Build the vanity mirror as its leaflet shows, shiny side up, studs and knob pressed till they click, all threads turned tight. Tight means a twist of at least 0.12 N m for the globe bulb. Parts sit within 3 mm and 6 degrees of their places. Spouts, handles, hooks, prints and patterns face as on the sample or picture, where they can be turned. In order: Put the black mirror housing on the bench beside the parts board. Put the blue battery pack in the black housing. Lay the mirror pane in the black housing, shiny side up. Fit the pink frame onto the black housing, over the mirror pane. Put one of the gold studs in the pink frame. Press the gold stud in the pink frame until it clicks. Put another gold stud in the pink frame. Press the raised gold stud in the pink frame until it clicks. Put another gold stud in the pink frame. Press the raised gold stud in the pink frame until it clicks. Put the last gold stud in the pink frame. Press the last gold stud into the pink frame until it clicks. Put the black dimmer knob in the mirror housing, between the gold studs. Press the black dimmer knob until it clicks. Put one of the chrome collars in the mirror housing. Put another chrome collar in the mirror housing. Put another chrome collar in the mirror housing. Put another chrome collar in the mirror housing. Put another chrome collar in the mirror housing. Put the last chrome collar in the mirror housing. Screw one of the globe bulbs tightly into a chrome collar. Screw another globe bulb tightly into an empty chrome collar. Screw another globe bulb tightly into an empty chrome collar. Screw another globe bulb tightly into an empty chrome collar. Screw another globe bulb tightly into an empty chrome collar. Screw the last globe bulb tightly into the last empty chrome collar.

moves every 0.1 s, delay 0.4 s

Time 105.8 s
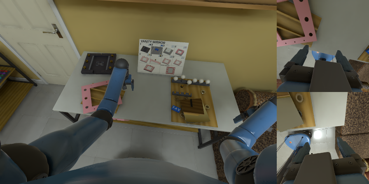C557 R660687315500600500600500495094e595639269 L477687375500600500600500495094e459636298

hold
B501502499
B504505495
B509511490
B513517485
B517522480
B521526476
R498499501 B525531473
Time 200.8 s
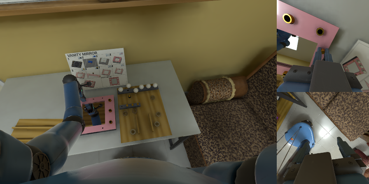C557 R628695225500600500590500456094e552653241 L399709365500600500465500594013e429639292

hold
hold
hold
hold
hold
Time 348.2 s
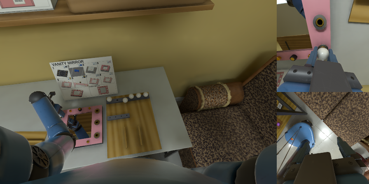C557 R628695225500600500590500456094e552653241 L366707334500600500401500512036e421644275

L499500500500519500500
L499500500500508500500
hold
hold
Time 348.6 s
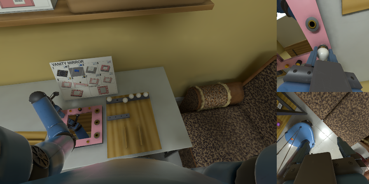C557 R628695225500600500590500456094e552653241 L367707334500600500409500542037e421644275

L499500500500502500516
hold
hold
hold
hold
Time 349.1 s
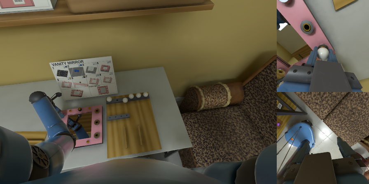C557 R628695225500600500590500456094e552653241 L367707334500600500417500556036e420644275

hold
hold
hold
L500493499
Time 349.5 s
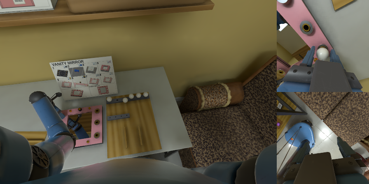C557 R628695225500600500590500456094e552653241 L367707334500600500418500557052e421644275

L500484500
L503474501
L509468503501500501500
L525477507503499502500
L541491512504499502500
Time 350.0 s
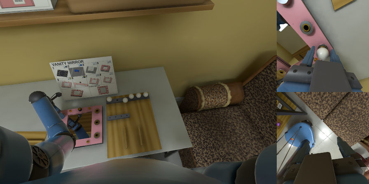C557 R628695225500600500590500456094e552653241 L366706334500600500418500557052e421644275

L548499514504499502500
L549501515504499502500
L549502515504499501500
L549502515504499500500
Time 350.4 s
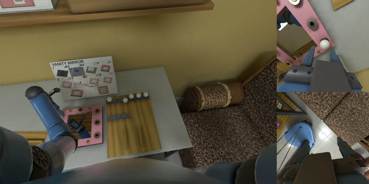C557 R628695225500600500590500456094e552653241 L374694336498600503418497556052e427647272

L548502515504499500500
L548502514503499499500
L549502513502499498500
L550501514501499498500
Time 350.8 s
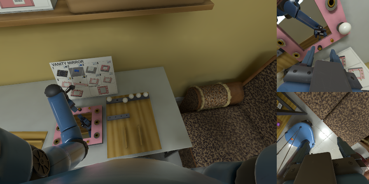C557 R628695225500600500590500456094e552653241 L393694342495600508417491555052e434650268

L549501514500499498500
L549501514500499497500
L549502514499499497500
L549502513498499498500
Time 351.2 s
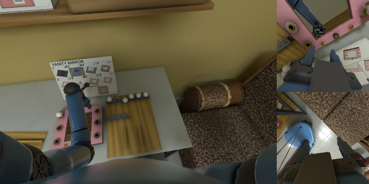C557 R628695225500600500590500456094e552653241 L418695349496599513416490553052e442651266

L549501513498499498500
L549501513497499498500
L549501513496499499500
L548501512495499499500
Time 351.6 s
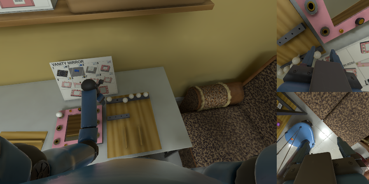C557 R628695225500600500590500456094e552653241 L440696355499599511415493552052e446650270

L544502511495499500500
L539504510496499500500
L525507506497500500500
L511510502
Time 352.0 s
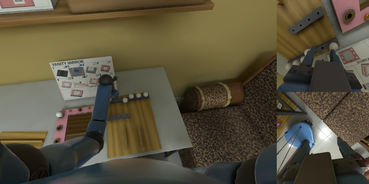C557 R628695225500600500590500456094e552653241 L462697361500600506414497551052e452647280

L503507501500500499500
L500502500
hold
hold
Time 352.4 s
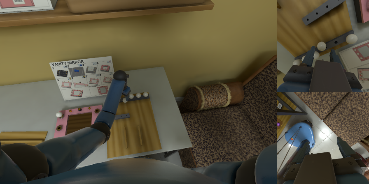C557 R628695225500600500590500456094e552653241 L476699364499600500413499550052e457643287

L499505499
L499512499
L499518499
L499521500
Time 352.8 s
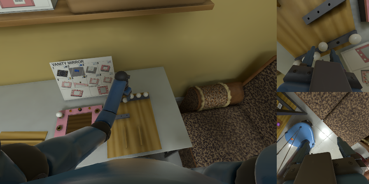C557 R628695225500600500590500456094e552653241 L476701365500600500413500550052e457643287

L499519500
L500513500
L500507500
hold
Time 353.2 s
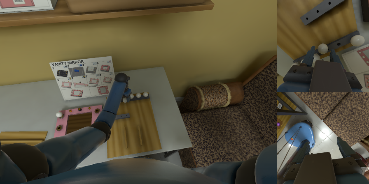C557 R628695225500600500590500456094e552653241 L476706364500600500413500550052e457643287

hold
L500499500500500500460
L500499500500500500460
L500500500500500500460
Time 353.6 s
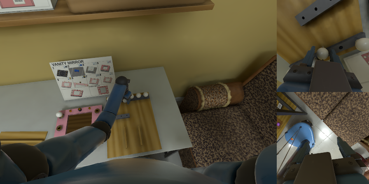C557 R628695225500600500590500456094e552653241 L476712364500600500413500550052e457643287

L500500500500500500460
L500500499500500500490
L500500499500500500490
L500499500500500500490
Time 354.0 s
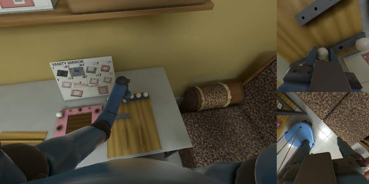C557 R628695225500600500590500456094e552653241 L476712364500600500413500550037e457643287

L500493500
L500484500
L498473499500499500500
L493466496500498500500
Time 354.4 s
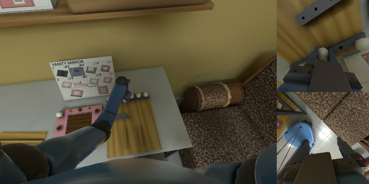C557 R628695225500600500590500456094e552653241 L476712364500600500413500550036e457643287

L477474488499493500500
L462487481499488500500
L453495477500486500500
L451498476500486500500
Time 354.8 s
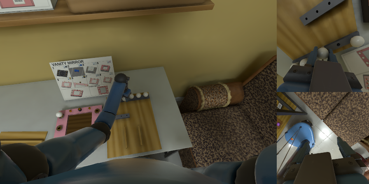C557 R628695225500600500590500456094e552653241 L474701363500600501413500549036e456644285

L452499476499486501500
L453498477499486501500
L453498477500486500500
L453499476500486500500
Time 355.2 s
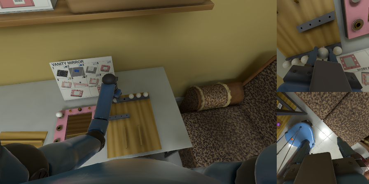C557 R628695225500600500590500456094e552653241 L456697354501600501405501530036e450649275

L453499476500486501500
L452499476500486501500
L452498477499486501500
L452498477499486501500
